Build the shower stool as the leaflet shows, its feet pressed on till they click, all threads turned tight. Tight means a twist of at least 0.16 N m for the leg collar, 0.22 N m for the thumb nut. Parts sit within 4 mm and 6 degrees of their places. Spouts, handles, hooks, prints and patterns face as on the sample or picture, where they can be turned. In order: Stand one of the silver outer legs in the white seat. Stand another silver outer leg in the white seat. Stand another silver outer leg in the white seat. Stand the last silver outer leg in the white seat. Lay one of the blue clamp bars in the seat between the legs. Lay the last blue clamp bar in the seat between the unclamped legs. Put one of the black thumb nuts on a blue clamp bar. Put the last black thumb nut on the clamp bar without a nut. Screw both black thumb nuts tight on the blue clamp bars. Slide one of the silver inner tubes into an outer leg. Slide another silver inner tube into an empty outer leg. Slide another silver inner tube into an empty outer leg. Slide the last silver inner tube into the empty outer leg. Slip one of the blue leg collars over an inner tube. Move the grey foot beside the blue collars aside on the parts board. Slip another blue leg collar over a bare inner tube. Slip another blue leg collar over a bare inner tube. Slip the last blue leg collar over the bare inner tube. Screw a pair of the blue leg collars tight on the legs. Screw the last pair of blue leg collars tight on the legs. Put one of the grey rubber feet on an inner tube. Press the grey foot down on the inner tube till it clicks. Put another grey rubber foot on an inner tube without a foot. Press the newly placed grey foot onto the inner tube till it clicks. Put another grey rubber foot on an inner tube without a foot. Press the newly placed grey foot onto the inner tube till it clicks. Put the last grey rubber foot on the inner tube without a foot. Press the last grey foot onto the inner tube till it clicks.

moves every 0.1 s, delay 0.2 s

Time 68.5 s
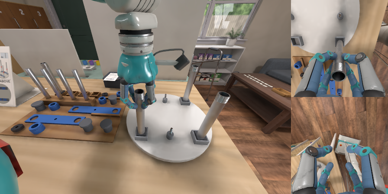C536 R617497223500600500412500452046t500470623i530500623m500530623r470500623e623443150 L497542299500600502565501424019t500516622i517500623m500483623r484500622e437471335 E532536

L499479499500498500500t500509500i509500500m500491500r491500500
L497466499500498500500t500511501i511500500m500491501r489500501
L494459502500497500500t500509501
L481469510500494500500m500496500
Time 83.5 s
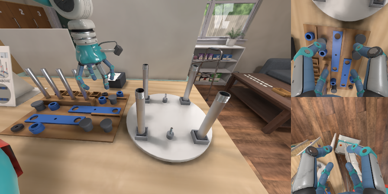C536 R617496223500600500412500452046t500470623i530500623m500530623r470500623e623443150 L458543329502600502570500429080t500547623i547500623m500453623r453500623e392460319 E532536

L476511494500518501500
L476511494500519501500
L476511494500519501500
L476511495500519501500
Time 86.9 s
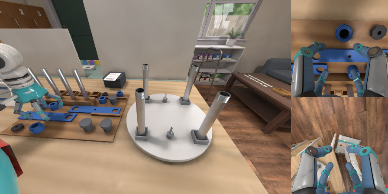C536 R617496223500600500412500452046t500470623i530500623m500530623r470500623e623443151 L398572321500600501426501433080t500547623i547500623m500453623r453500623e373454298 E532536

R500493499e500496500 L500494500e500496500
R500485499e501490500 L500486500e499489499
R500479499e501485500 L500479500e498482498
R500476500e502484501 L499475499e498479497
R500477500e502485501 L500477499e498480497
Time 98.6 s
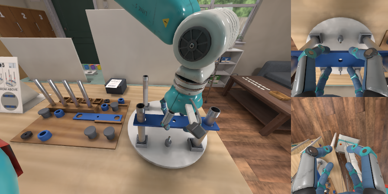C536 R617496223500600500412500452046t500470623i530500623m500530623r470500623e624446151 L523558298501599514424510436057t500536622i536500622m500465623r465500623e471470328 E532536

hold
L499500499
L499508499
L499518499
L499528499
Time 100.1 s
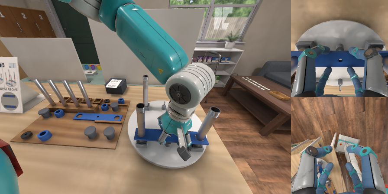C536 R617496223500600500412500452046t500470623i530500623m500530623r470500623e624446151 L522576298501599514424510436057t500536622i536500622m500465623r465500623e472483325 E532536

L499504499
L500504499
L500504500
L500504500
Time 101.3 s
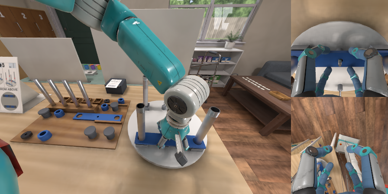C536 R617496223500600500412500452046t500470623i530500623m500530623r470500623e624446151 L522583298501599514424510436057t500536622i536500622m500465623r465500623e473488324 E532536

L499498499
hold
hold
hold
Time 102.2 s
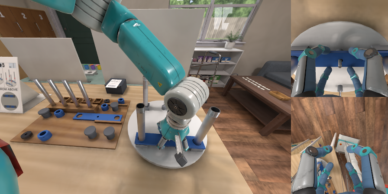C536 R617496223500600500412500452046t500470623i530500623m500530623r470500623e624446151 L522584298501599514424510436057t500535622i536500622m500465623r465500623e473488324 E532536

L499499500500502500500t500502500i502500500m500497500r497500500
L499496499t500503500i503500500m500496500r496500500
L499487498500499499500t500505500i505500500m500494500r493500500
L499475498500498499500t500507500i507500500m500492500r492500500
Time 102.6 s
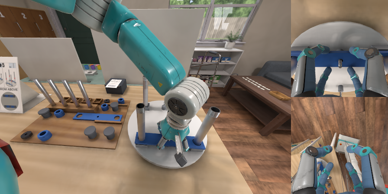C536 R617496223500600500412500452046t500470623i530500623m500530623r470500623e624446151 L522584298501599514422509438060t500537622i537500622m500463623r464500623e473488324 E532536

L497463501t500506501i506500501
L496461504500499500500
L496475503
hold
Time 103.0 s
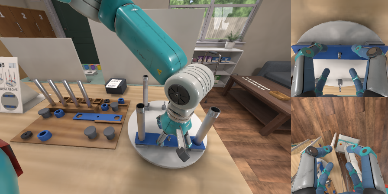C536 R617496223500600500412500452046t500470623i530500623m500530623r470500623e624446151 L522574298501599514423510437074t500544622i543500623m500456623r456500623e472482326 E532536

hold
hold
hold
L495478508501500499500t500494500i494500500m500506500r506500500
L490458516t500488500i488500500m500512500r512500500
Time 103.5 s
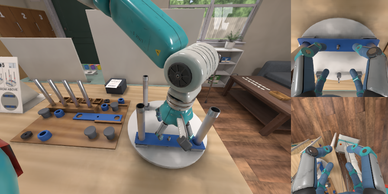C536 R617496223500600500412500452046t500470623i530500623m500530623r470500623e624446151 L521568299501599514424510436077t500546623i545500623m500455623r455500623e470477327 E532536

L486449520501500499500t500488500i488500500m500512500r512500500
L482451519t500488500i488500500m500512500r512500500
L476459521501500499500t500488500i487500500m500512500r512500500
L468470526501499499500t500488500i487500500m500511500r512500500
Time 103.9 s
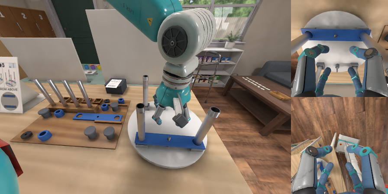C536 R617496223500600500412500452046t500470623i530500623m500530623r470500623e624446151 L517555304502599515424511436059t500536623i536500623m500464623r464500623e463467331 E532536

L463487531502499498500t500488500i487500500m500512500r512500500
L462503534502499498500t500488500i487500499m500512500r512500500
L459515529502499498500t500488500i487500499m500512500r512500500
L456520523502499498500t500494500i494500500m500510500r506500500e455506498
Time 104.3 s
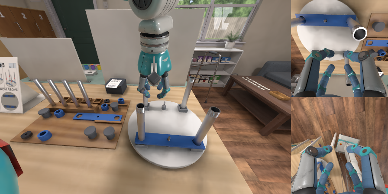C536 R617496223500600500412500452046t500470623i530500623m500530623r470500623e624446151 L505542315505598517425514436032t500521623i522500624m500476623r477500623e444456334 E532536

L453522517502499498500t500496500i495500500m500506500r506500500e456507495
L452522513502499497500t500497498i497500498m500503498r504500498e454508492
L450522509502500497500t500492496i489500494m500510494r512500494
L450522506502500498500t500499500i499500500m500501500r502500500
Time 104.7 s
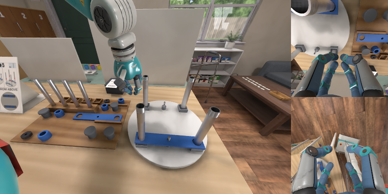C536 R617496223500600500412500452046t500470623i530500623m500530623r470500623e624446151 L487550326508598519426519435010t500511623i512500624m500488624r487500624e424458333 E532536

L450522505502499498500
L450521504502499498500t500502501
L449521502502499498500m500500501
L450521502502499498500
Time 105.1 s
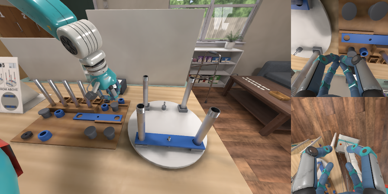C536 R617497223500600500412500452046t500470623i530500623m500530623r470500623e624446151 L466560329512597522428523435005t500509623i509500623m500490622r491500623e404462327 E532536

L450521502502499498500
L450521503502500498500
L450522503502500498500
L451522504502499498500e476505479
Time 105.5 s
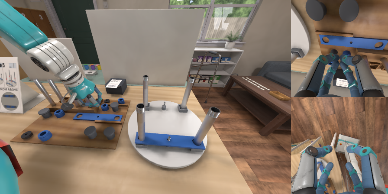C536 R617497223500600500412500452046t500470623i530500623m500530623r470500623e624446151 L444570330515596525430527434006t500510623i510500623m500490623r490500623e389464317 E532536

L456519506501499498500e479508480
L462516507501499498500e484508484
L469513507e487510486
L475510506501500499500e489509488
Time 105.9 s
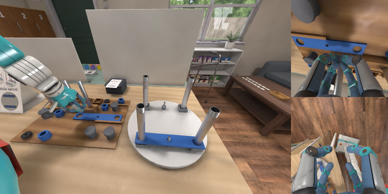C536 R617496223500600500412500452046t500470623i530500623m500530623r470500623e624446151 L424579331517595527431531435006t500510623i510500623m500490623r490500623e379465308 E532536

L482507504e493507492
L492502502
L499500500
hold
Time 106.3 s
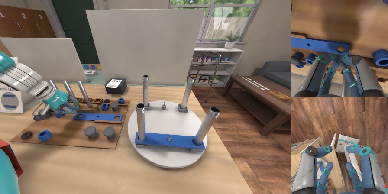C536 R617496223500600500412500452046t500470623i530500623m500530623r470500623e624446151 L413584334519594528432533435006t500510623i510500623m500490623r490500623e375468303 E532536

L500499499500499500500
hold
L499499500
L501502501
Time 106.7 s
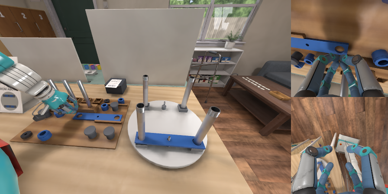C536 R617496223500600500412500452046t500470623i530500623m500530623r470500623e624446151 L413584334519594528432534435006t500510623i510500623m500490623r490500623e375468303 E532536

L503509501501499499500
L504515501502498498500
L503516501502498498500
L502512501501498498500
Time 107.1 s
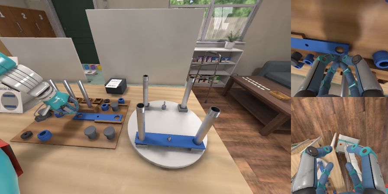C536 R617496223500600500412500452046t500470623i530500623m500530623r470500623e624446151 L413586335519594529433534434006t500510623i510500623m500490623r490500623e374471303 E532536

L502505501
hold
hold
hold
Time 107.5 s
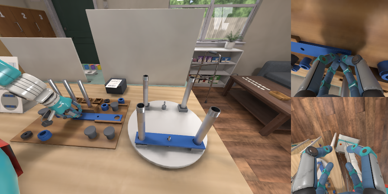C536 R617496223500600500412500452046t500470623i530500623m500530623r470500623e624446151 L415591335521593531436537433006t500510623i510500623m500490623r490500623e373478301 E532536

L500500499
L500502500
L500503500e498508496
L500504499
L499504499
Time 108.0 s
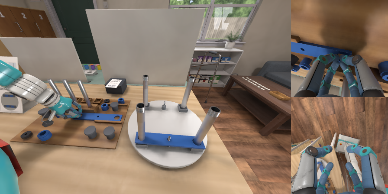C536 R617496223500600500412500452046t500470623i530500623m500530623r470500623e624446151 L415592335521593531435537433006t500510623i510500623m500490623r490500623e373479300 E532536

L499504500
L500503500t500501501e498506496
L500498500e500500500
hold
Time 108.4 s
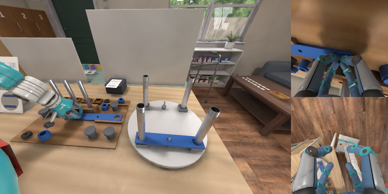C536 R617496223500600500412500452046t500470623i530500623m500530623r470500623e624446151 L415594335521593531436537433005t500508622i510500623m500490623r491500623e372481300 E532536

Lt500503501r499500500
L500499499
hold
hold
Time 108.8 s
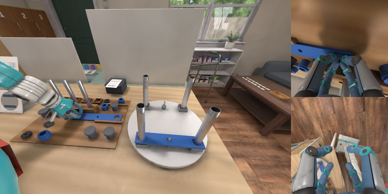C536 R617496223500600500412500452046t500470623i530500623m500530623r470500623e624446151 L415593335521593531435537433006t500510623i510500623m500490623r490500623e372481300 E532536

L498500499
L495500496500498501500
L492500494500496501500i501500501
L492499494499495501500
L491500495498495501500
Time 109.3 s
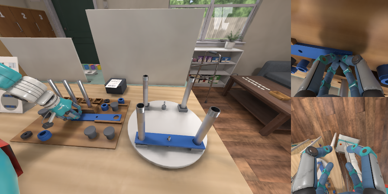C536 R617496223500600500412500452046t500470623i530500623m500530623r470500623e624446151 L413593334520593531436537432006t500510623i509500623m500490623r490500623e372481299 E532536

L492500495498495501500
L491500494498495501500
L491499494498496501500t500502502
L491499495498496501500
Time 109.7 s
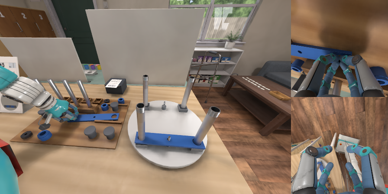C536 R617496223500600500412500452046t500470623i530500623m500530623r470500623e624446151 L410593332516594530442534426005t500509623i509500623m500490623r490500623e371479298 E532536

L492500495497495501500
L492500494497495501500
L491499494497496501500t500503501
L490499494497496502500
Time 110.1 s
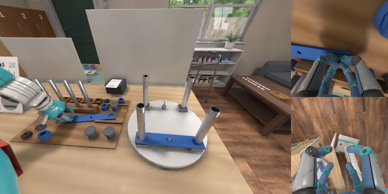C536 R617496223500600500412500452046t500470623i530500623m500530623r470500623e624446151 L407593330513595528446530421005t500509623i510500623m500490623r490500623e371478298 E532536

L490499494497496501500t500504501
L490499493498496501500
L489499493498496501500
L488499493499496500500i500500499
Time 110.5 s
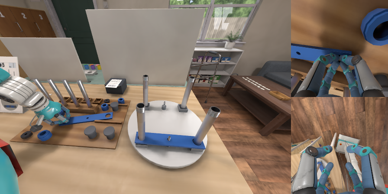C536 R617496223500600500412500452046t500470623i530500623m500530623r470500623e624446151 L402593327509597524451525417006t500510623i510500623m500490623r490500623e370476297 E532536

L487499492500496500500
L487499491500496500500
L487499492500496500500
L487499492500496500500t500501501i501500501
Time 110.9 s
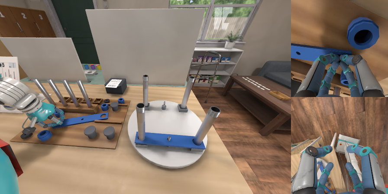C536 R617496223500600500412500452046t500470623i530500623m500530623r470500623e624446151 L397593324507597524455524414007t500511624i509500622m500490623r490500623e369475296 E532536

L487499492500496500500t500501500
L487499491500496500500
L487499492500496500500t500500499
L487499492500497500500
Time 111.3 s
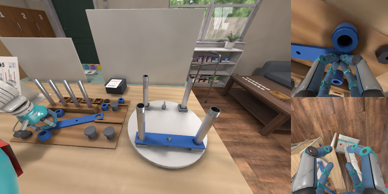C536 R617496223500600500412500452046t500470623i530500623m500530623r470500623e624446151 L392593320506597524461524411008t500511624i510500623m500490623r490500623e368473294 E532536

L489499493500497500500t500499500
L491499494
hold
hold
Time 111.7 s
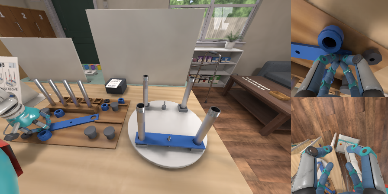C536 R617496223500600500412500452046t500470623i530500623m500530623r470500623e624446151 L386593317505597524465524409007t500511623i510500623m500490623r490500623e365473289 E532536

L500492499t500501500i502500500m500498500r498500500
L501483499t500510500i511500500m500490500r490500500e499485497
L507473502498500501500t500518500i519500500m500482500r482500500e502477501
L515471505496501501500t500524500i525500500m500475500r475500500e508473510
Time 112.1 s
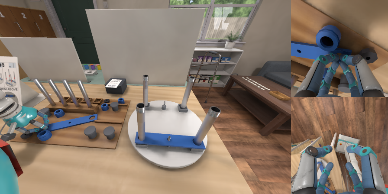C536 R617496223500600500412500452046t500470623i530500623m500530623r470500623e624446151 L386591316505597524465524409008t500511623i511500623m500489623r489500623e365471288 E532536

L525479509493503502500t500526500i527500500m500472500r472500501
L533490512490504502500t500523500i524500500m500475500r475500500
L536499512489504502500
L536506510489504502500
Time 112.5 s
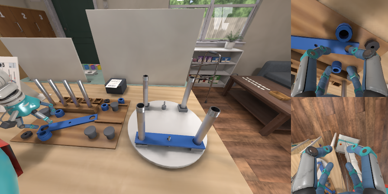C536 R617496223500600500412500452046t500470623i530500623m500530623r470500623e624446151 L394581319503599517462516409063t500539624i537500624m500463624r463500624e367462292 E532536

L531508508491504502500
L522508506493503502500
L512505504
hold
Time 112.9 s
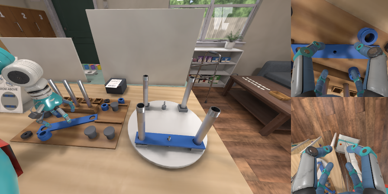C536 R617496223500600500412500452046t500470623i530500623m500530623r470500623e624446151 L408584324501600502456502410085t500550624i549500623m500451623r451500623e370473297 E532536

hold
hold
L500499500
hold
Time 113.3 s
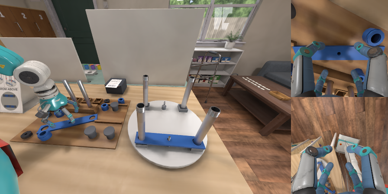C536 R617496223500600500412500452046t500470623i530500623m500530623r470500623e624446151 L410585324500600501456500410085t500550624i549500623m500451623r451500623e370477298 E532536

hold
L500500500
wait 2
L499500500
L499506501499500500500
L500514501
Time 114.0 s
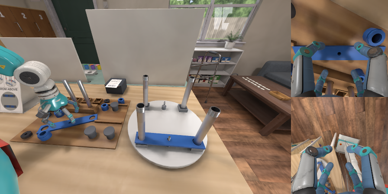C536 R617496223500600500412500452046t500470623i530500623m500530623r470500623e624446151 L410586324500600501456500410085t500550624i549500623m500451623r451500623e371477298 E532536

L501517501
L500515500
L500508500
L500502500
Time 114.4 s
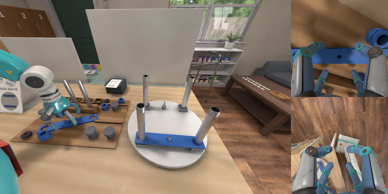C536 R617496223500600500412500452046t500470623i530500623m500530623r470500623e624446151 L410591325500600500456500410085t500550624i549500623m500451623r451500623e371482298 E532536

hold
hold
L500500499
L500501499
L499503500500500499500
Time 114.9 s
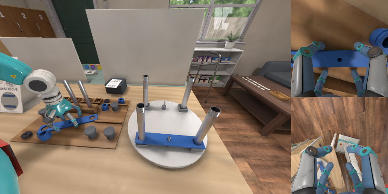C536 R617496223500600500412500452046t500470623i530500623m500530623r470500623e624446151 L410593325500600500456500410085t500550624i549500623m500451623r451500623e371485298 E532536

L499503500
L500499500
hold
hold
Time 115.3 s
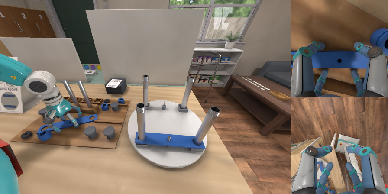C536 R617496223500600500412500452046t500470623i530500623m500530623r470500623e624446151 L410594325501600500456500410085t500550624i549500623m500451623r451500623e371485298 E532536

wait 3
Lt500499500r501500500
L499499499t500495500i495500500m500505500r505500500
hold
Lr505500500
L500499500t500496500i495500500m500505500r505500500
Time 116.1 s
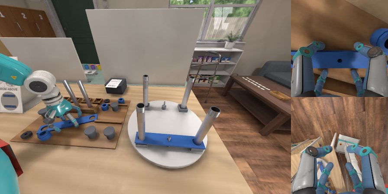C536 R617496223500600500412500452046t500470623i530500623m500530623r470500623e624446151 L410594325501600500456500410081t500547624i548500623m500453623r453500623e371485297 E532536

Lt500496500i495500500m500505500r505500500
Lt500496500i495500500m500505500r505500500
Lt500495500i495500500m500505500r505500500
Lt500495500i495500500m500505500r505500500
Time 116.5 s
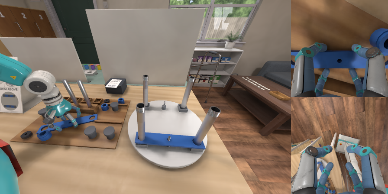C536 R617496223500600500412500452046t500470623i530500623m500530623r470500623e624446151 L410594325501600500456500410072t500543624i543500623m500458623r458500623e371485298 E532536

Lt500494500i495500500m500505500r505500500
Lt500500499i498500500m500501500r499500500
Lt500492498i490500498m500511498r510500498
Lt500485496i480500495m500521494r520500495
Lt500480494i474500491m500527490r527500491
Li475500492m500526491
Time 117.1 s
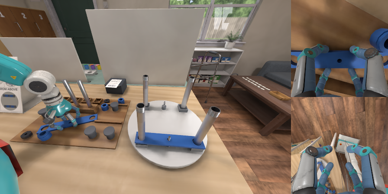C536 R617496223500600500412500452046t500470623i530500623m500530623r470500623e624446151 L410594325501600500456500410062t500538623i538500623m500463623r462500623e371485298 E532536

L504496500500501500500
L510491502500502499500
L523486505501504497500
L537485506501507494500
L546484507501509493500
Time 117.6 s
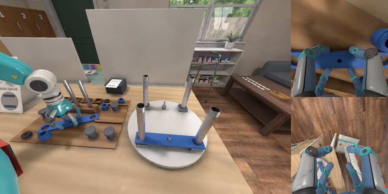C536 R617496223500600500412500452046t500470623i530500623m500530623r470500623e624446151 L412593325501600500455500411059t500536623i537500623m500464623r464500623e372485298 E532536

L549483510502509492500
L550483510502509492500
L550483508502509493500
L549480507502509493500
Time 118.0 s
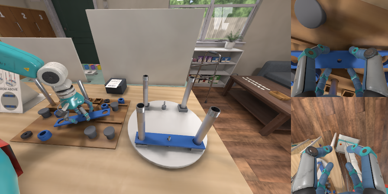C536 R617496223500600500412500452046t500470623i530500623m500530623r470500623e624446151 L433585330512599502444508418057t500536623i536500622m500465623r465500622e376489303 E532536

L547476505503510493500
L546473503503511493500
L546471501503512493500
L545470500503511493500
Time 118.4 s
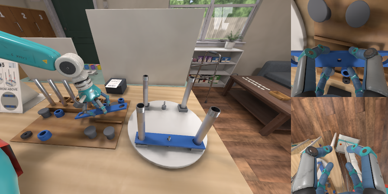C536 R617496223500600500412500452046t500470623i530500623m500530623r470500623e624446151 L451578332521598502435516425057t500536623i536500622m500465623r465500623e381492307 E532536

L544470499504511493500
L544469499504511493500
L543468498504512494500
L542466496504512494500
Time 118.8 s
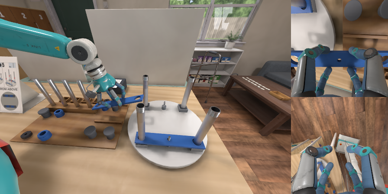C536 R617496223500600500412500452046t500470623i530500623m500530623r470500623e624446151 L471566333532595503426527438057t500536623i536500622m500465623r465500623e388494312 E532536

L539464493505513494500
L537462490506513494500
L535461487507514494500
L534460486507514495500
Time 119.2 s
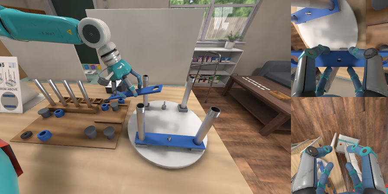C536 R617496223500600500412500452046t500470623i530500623m500530623r470500623e624446151 L490552331540591502419537455057t500536623i536500622m500465623r465500623e397495319 E532536

L534460487507514495500
L533465493505511496500
L530473501503506499500
L525486514500498503500
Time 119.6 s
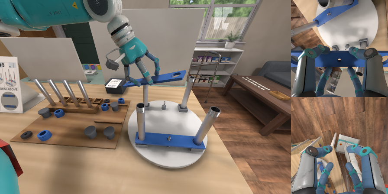C536 R617496223500600500412500452046t500470623i530500623m500530623r470500623e624446151 L505535326548588502415547477057t500536623i536500622m500465623r465500623e407492325 E532536

L521498526497491508500
L517505532495487510500
L515505531495487511500
L513504528495487512500
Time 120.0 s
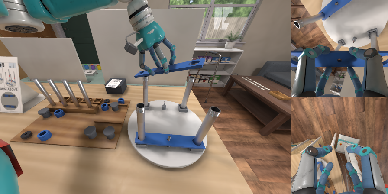C536 R617496223500600500412500452046t500470623i530500623m500530623r470500623e624446151 L516529332544590503413543477057t500536623i536500622m500465623r465500623e421490330 E532536

L513502525495487512500
L512501522496487512500
L510499519497487513500
L508496515497487513500
